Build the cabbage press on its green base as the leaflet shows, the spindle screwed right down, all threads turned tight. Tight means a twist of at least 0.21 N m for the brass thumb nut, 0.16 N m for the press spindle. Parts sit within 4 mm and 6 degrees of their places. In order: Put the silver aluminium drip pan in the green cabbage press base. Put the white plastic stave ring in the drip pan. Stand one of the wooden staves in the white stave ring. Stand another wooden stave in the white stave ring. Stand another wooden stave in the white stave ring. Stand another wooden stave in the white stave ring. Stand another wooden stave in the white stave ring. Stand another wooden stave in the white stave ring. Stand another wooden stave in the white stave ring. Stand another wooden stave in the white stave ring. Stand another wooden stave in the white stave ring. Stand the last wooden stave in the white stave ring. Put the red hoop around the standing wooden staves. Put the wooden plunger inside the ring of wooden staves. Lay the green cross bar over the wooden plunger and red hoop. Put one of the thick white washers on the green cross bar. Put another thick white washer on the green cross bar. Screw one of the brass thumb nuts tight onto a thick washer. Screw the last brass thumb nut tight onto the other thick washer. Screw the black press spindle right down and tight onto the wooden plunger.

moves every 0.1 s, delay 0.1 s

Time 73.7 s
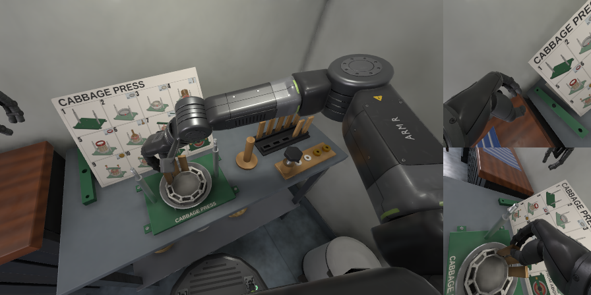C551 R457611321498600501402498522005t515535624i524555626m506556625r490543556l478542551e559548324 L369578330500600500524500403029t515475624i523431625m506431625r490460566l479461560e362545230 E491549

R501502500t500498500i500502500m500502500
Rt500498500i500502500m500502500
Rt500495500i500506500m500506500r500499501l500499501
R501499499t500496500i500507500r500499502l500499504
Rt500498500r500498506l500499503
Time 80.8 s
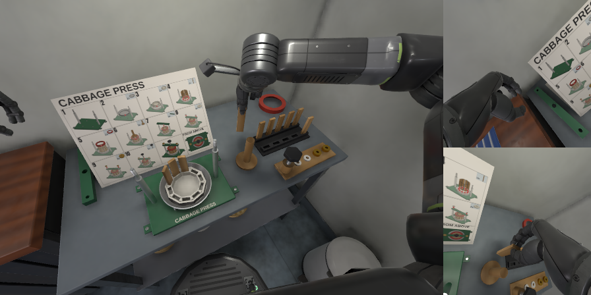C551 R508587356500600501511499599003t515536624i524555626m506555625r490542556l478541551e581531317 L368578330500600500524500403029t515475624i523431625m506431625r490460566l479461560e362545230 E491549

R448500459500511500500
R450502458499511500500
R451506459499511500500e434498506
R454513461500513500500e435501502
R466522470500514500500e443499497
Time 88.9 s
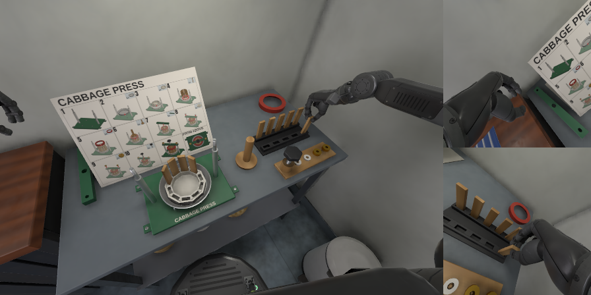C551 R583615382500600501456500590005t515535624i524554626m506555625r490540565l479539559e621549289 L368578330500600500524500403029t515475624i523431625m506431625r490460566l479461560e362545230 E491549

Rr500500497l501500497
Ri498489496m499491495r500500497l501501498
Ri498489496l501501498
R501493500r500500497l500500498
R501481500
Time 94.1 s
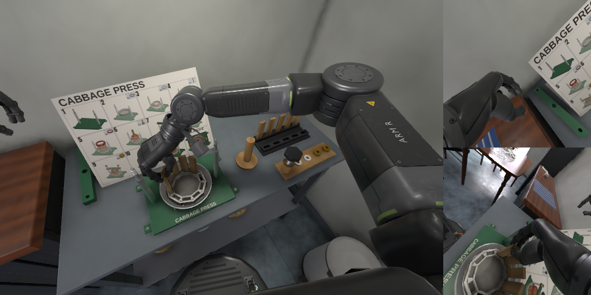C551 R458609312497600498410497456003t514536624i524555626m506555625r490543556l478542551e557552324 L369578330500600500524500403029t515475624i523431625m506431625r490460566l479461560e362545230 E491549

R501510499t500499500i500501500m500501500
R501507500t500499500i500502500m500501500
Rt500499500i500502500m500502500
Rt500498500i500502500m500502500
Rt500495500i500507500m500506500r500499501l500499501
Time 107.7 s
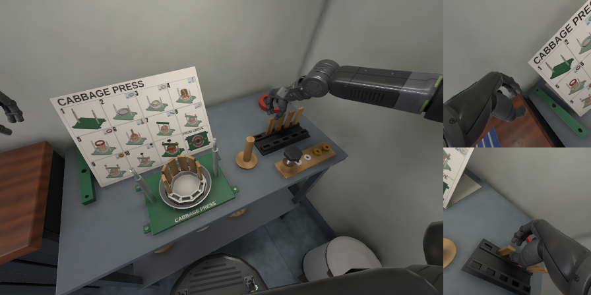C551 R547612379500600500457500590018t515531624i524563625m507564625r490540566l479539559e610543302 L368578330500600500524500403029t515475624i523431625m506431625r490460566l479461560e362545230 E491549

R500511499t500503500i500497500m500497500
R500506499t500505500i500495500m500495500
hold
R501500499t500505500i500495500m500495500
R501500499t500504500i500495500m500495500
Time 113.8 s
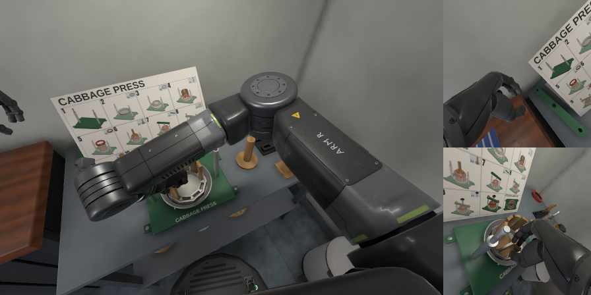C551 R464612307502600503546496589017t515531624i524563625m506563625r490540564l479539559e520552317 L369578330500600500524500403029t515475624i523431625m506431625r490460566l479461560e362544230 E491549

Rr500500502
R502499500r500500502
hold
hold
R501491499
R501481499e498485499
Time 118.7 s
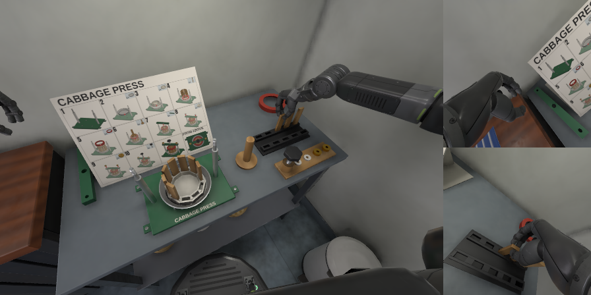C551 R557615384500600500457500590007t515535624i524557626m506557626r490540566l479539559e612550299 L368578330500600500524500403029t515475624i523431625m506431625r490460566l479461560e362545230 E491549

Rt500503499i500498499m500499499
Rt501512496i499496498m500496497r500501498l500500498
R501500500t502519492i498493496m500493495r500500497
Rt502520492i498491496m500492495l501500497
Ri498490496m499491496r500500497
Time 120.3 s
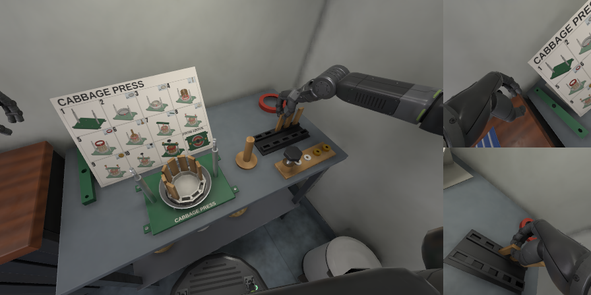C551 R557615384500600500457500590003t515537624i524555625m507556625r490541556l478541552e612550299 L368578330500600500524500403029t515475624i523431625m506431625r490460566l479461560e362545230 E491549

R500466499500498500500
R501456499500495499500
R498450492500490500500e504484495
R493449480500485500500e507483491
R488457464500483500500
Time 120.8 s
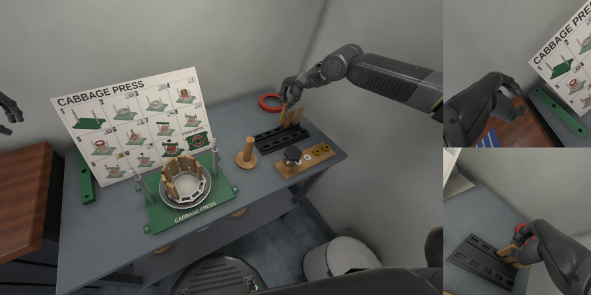C551 R556597382500600500449500586004t515537624i524555625m507555625r490543556l478542551e614544297 L368578330500600500524500403029t515475624i523431625m506431625r490460566l479461560e362544230 E491549

R483471450500485500500
R480485441500487500500
R478493437499488500500
R475498438499489500500
R471500439499488500500
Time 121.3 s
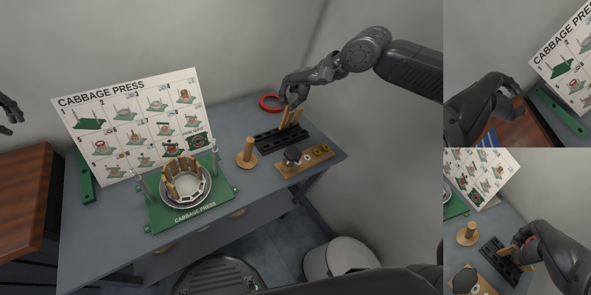C551 R547587357500600501430500571004t515537624i524555625m507555625r490543556l478542551e622544286 L368578330500600500524500403029t515475624i523431625m506431625r490460566l479461560e362545230 E491549

R465500443499487500500e504497493 Le501500500
R459500448499486500500e498495504
R451500454499486501500e488492517
R445500461499486501500e479491529
R441500469499487500500e470489539
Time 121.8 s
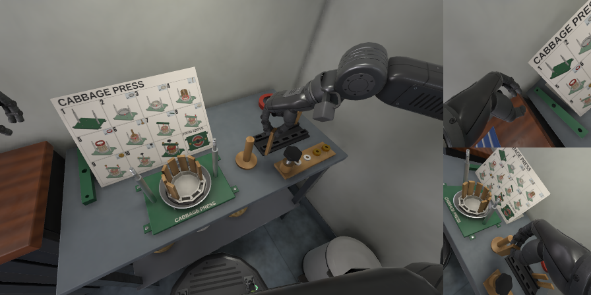C551 R528587331500600501416500554004t515537624i524556625m507555625r490543556l478542551e619541290 L368578330500600500524500403029t515475624i523431625m506431625r490460566l479461560e362545230 E491549

R439500476500488500500e461489544
R438501481500489500500e452488545
R436502483500489501500e448489543
R439507485499488501500
R443514486500486501500
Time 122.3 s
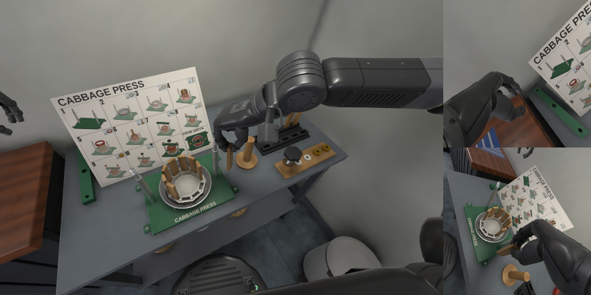C551 R497588320501600500407501536004t515537624i524556625m507555625r490543556l478542551e596536311 L368578330500600500524500403029t515475624i523431625m506431625r490460566l479461560e362545230 E491549

R457524489500486501500
R477532494500487501500
R494533498500491501500
R502528500500495501500e499514502
R502518500e499508501
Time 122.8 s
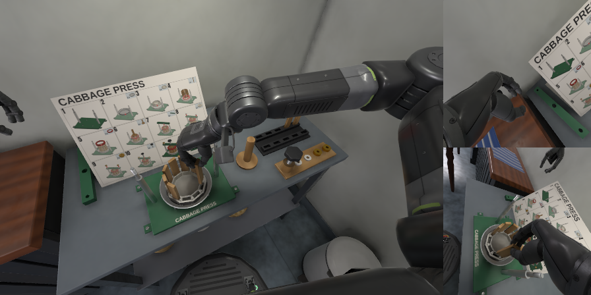C551 R483601316500600500401501516004t515537624i524556625m507555625r490543556l478542551e585543318 L369578330500600500524500403029t515475624i523431625m506431625r490460566l479461560e362544230 E491549

R501508500501499500500
hold
hold
hold
R502499499
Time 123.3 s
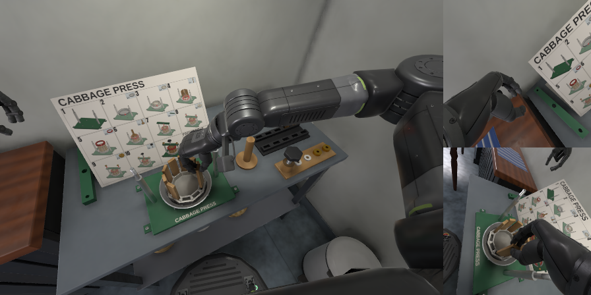C551 R483605316501600500401500515004t515537624i524556625m507555625r490543556l478542551e584544318 L369578330500600500524500403029t515475624i523431625m506431625r490460566l479461560e362545230 E491549

hold
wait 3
R502505499501500502500
R502510499501499503500
R502513499501499503500
R501513499t503514495i498493497m499493496
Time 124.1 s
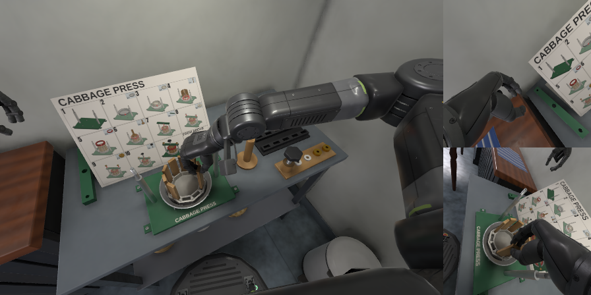C551 R483607316498600501401498514004t515537624i524556625m507555625r490543556l478542551e586547318 L369578330500600500524500403029t515475624i523431625m506431625r490460566l479461560e362545230 E491549

R501512499t501505499i499497499m500497499
R501510499t500499500i500501500m500501500
R501506499t500499500i500501500m500502500
R501503500t500499500i500502500m500502500
Rt500498500i500502500m500502500
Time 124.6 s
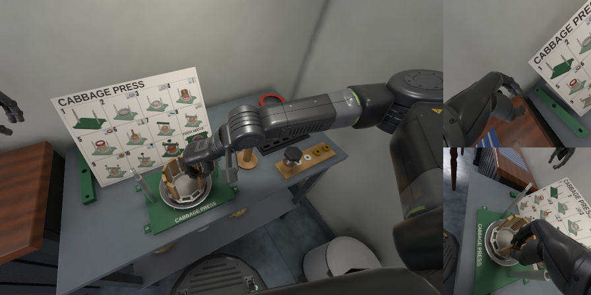C551 R483612316497600502401497514007t516535624i524557625m506557625r490543556l478542551e585550318 L369578330500600500524500403029t515475624i523431625m506431625r490460566l479461560e362545230 E491549

Rt500495500i500505500m500506500r500499501l500499501
R501499499i500505500r500499502l500500503
Rt500498500r500498506l500499503
Rr500499504l501498506
R501495499r500497504l501498504
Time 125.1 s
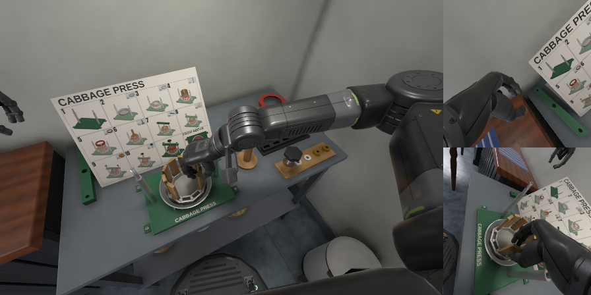C551 R483613316497600502401497514018t515530624i524563625m506563625r490541560l478541554e585550318 L369578330500600500524500403029t515475624i523431625m506431625r490460566l479461560e362545230 E491549

R501487499r500498503l500500503
R501475500500502500500r500499503l500500502
R501464500500504500500e501478499
R502454500500507500500r500500502l501499502e503470497
R505445501500510500500r500501502
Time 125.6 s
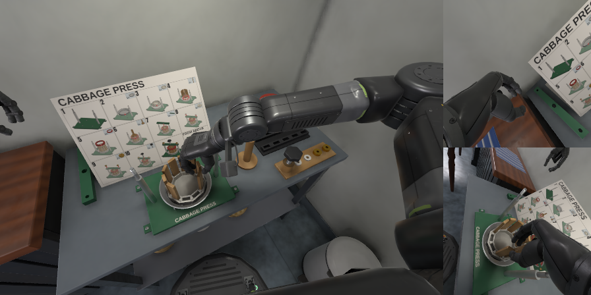C551 R483602316497600502402497517017t515531624i524563625m506563625r490539564l478540559e586542317 L369578330500600500524500403029t515475624i523431625m506431625r490460566l479461560e362544230 E491549

R516444507500513499500
R533452515499515499500
R549465523499514500500
R558479527499512500500
R562490530500511500500e546504465
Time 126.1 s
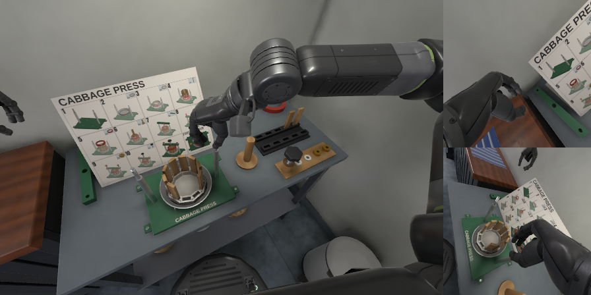C551 R497580323498600502408497539017t515531624i524563625m506563625r490540566l479539560e602535307 L369578330500600500524500403029t515475624i523431625m506431625r490460566l479461560e362545230 E491549

R561496531500510499500
R560498534500511499500
R558499536499511499500
R557500540499511499500
R554500543500511500500
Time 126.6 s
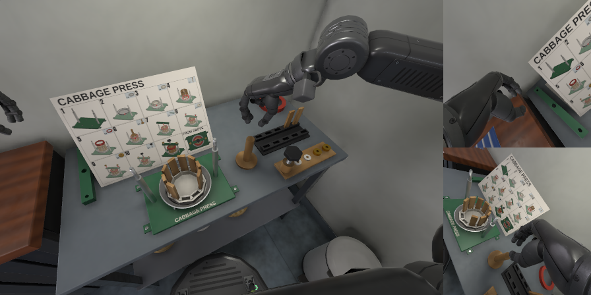C551 R526578340499600501417498555017t515531624i524563625m506563625r490540566l479539560e618539292 L368578330500600500524500403029t515475624i523431625m506431625r490460566l479461560e362545230 E491549

R551500546500511500500e508503489
R549499549500512499500
R545500551500512499500
R543503553500512499500
R540510553500512499500
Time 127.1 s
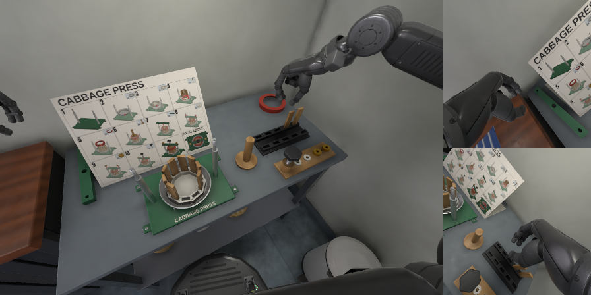C551 R550579364499600500429499571017t515531624i524563625m506563625r490540566l479539560e619541291 L368578330500600500524500403029t515475624i523431625m506431625r490460566l479461560e362545230 E491549

R537520551500514499500
R532533544501515499500
R525545535501515499500e491509512
R517551523501513499500
R510548513501510500500
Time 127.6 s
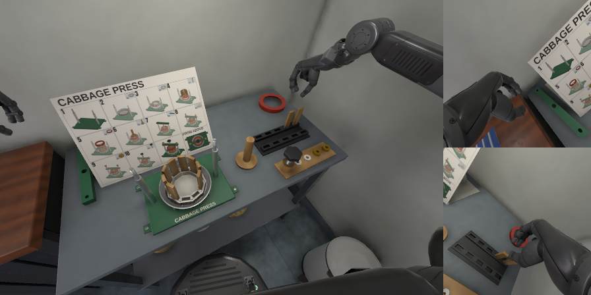C551 R565593386500600499447501585017t515531624i524563625m506563625r490540566l479539560e614545297 L368578330500600500524500403029t515475624i523431625m506431625r490460566l479461560e362545230 E491549

R504540506501507500500
R501531502500505500500
R500520500500504500500
hold
hold
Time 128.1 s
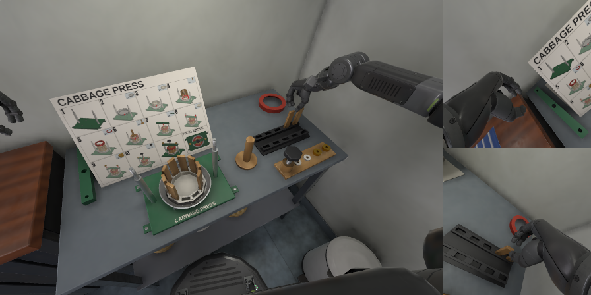C551 R567610389500600499457501590017t515531624i524563625m506563625r490540566l479539560e613550298 L368578330500600500524500403029t515475624i523431625m506431625r490460566l479461560e362545230 E491549

R500499499
hold
hold
hold
R499499499
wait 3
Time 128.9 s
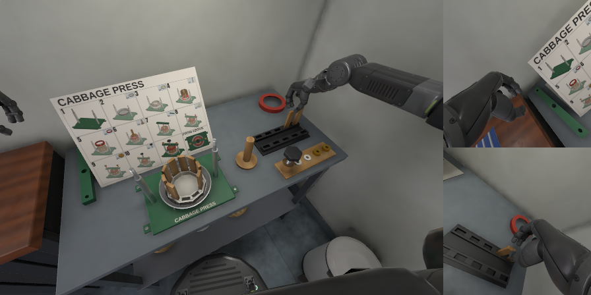C551 R567610389500600500457500590017t515531624i524563625m506563625r490540566l479539560e613550299 L368578330500600500524500403029t515475624i523431625m506431625r490460566l479461560e362545230 E491549

R501504499
R501510499501499500500
R501512499
R501510500t500502500i500497500m500497500
R501506500t500505500i500495500m500495500
R500503499i500495500m500495500
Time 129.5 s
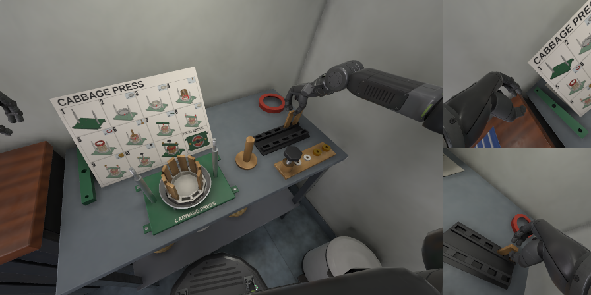C551 R567615389500600500456500590015t515532624i524562625m506562625r490540566l479539560e613552299 L368578330500600500524500403029t515475624i523431625m506431625r490460566l479461560e362545230 E491549

Rt499504500i500495500m500495500
R500500499t499504500i500495500m500495500
Rt499500500i500495500m500495500
R500501499t500504499i499498499m500498499
Rt501512496i498496498m499496497r500500498l500500498
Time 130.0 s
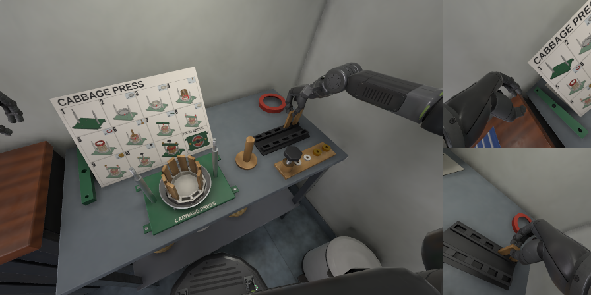C551 R567615389500600501456500590006t515534625i524555626m507556626r490540566l479539560e613552299 L368578330500600500524500403029t515475624i523431625m506431625r490460566l479461560e362545230 E491549

Rt503520493i498494497m499494496r500500497
Rt503521492i498492497m499492496l501500497
Ri499491496m500491496r500500497
Ri498490496r500500497l501501497
R501493500t502519493
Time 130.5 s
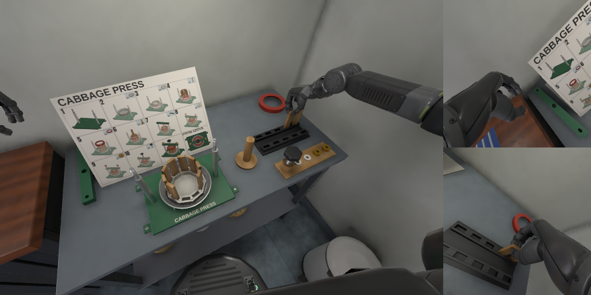C551 R567615389500600501456500590004t515537624i524556625m506556625r490540562l479539557e613552299 L368578330500600500524500403029t515475624i523431625m506431625r490460566l479461560e362545230 E491549

R501480500r500500497l500500498e501490499
R500464500500501500500l500500498
R500452499r500501497l500500498
R499444497500502500500
R497436494500504500500l500501498
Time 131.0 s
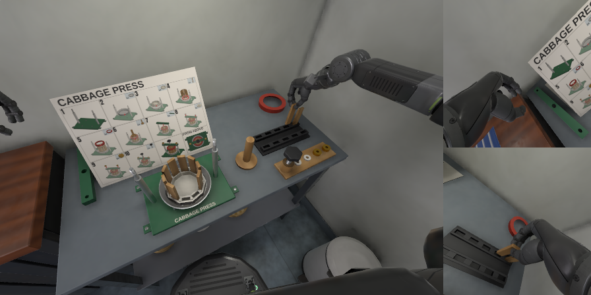C551 R567602389500600500457500590004t515537624i523556625m507556625r490540558l479540553e613546298 L368578330500600500524500403029t515475624i523431625m506431625r490460566l479461560e362545230 E491549

R489439483500504500500e504477493 Le501500500
R477450468500504500500r499501499
R467466455499504500500
R461479448499504500500
R459489445499503500500r500501499l500501499
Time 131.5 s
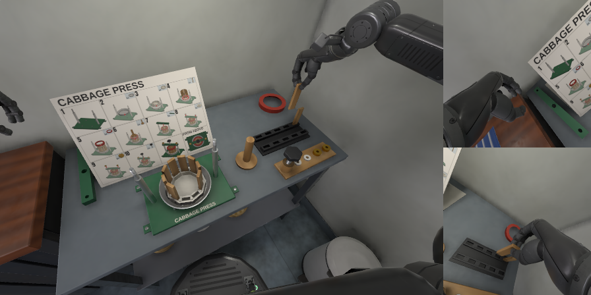C551 R557578376500600500463500593004t515537624i523556625m507556625r490541557l478541551e617538293 L368578330500600500524500403029t515475624i523431625m506431625r490460566l479461560e362545230 E491549

R458496444500503500500
R456499445500503500500e498490500
R454500447499503500500
R452500449499503500500
R450500451499503501500
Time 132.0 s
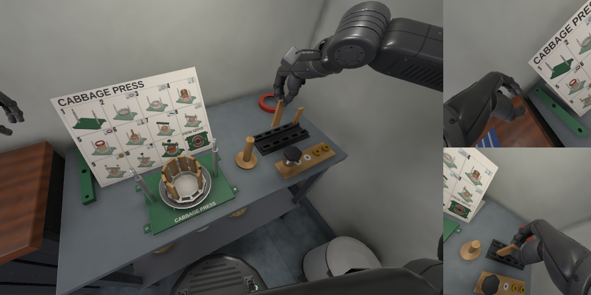C551 R536576349501600501469500595004t515537624i523556625m507556625r490542556l478542551e615534294 L368578330500600500524500403029t515475624i523431625m506431625r490460566l479461560e362545230 E491549

R447499454499503501500
R445499456499503500500e456475533
R444499460499503500500e445473534
R442500462499503500500e436474533
R441500464499503500500e429478530
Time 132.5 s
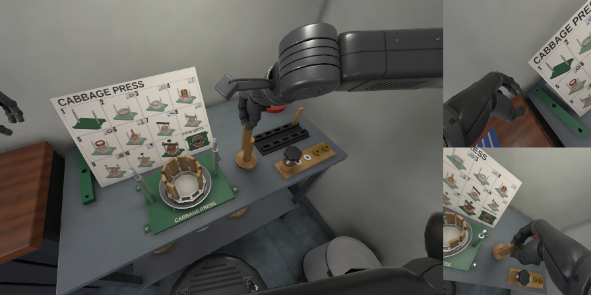C551 R509576327500600500474500596004t515537624i523556625m507556625r490542556l478542551e592523309 L368578330500600500524500403029t515475624i523431625m506431625r490460566l479461560e362545230 E491549

R440502465500503500500e421479524
R440505466500503501500i499491497r500501500e420485518
R442512467500503501500e418492511
R450524471499503501500e425503507
R463539478500504500500
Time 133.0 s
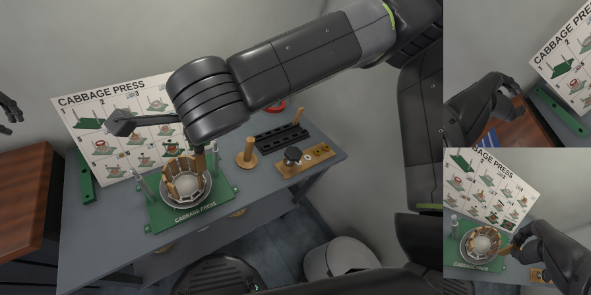C551 R480580310500600500479500598004t515537624i524556625m507556625r490543556l478542551e554517317 L369578330500600500524500403029t515475624i523431625m506431625r490460566l479461560e362544230 E491549

R479547487500504501500
R492548494500503501500
R499541498
R502531499500501500500e488517503
R501519499e491510501
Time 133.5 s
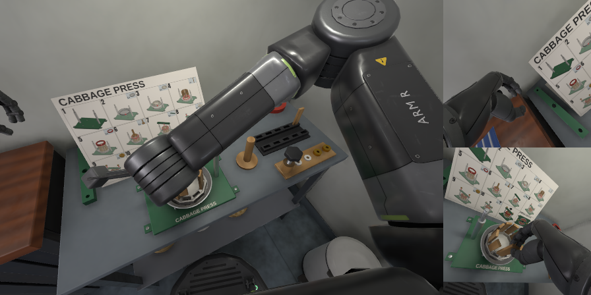C551 R472601306500600500484500599004t515537624i524556625m507556625r490543556l478542551e540528320 L369578330500600500524500403029t515475624i523431625m506431625r490460566l479461560e362544230 E491549

R501508499e495504500
hold
hold
hold
hold
hold
